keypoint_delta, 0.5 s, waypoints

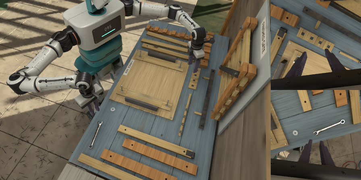R -218 894 506, 1 100 0, -71 0 -70, 26. L 372 905 838, 11 99 -2, 24 -5 -97, 65. Base. Camera 1023, 0 81 58, 100 0 0

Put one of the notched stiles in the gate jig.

R500500500 L591501609534499528449501478 B500500500
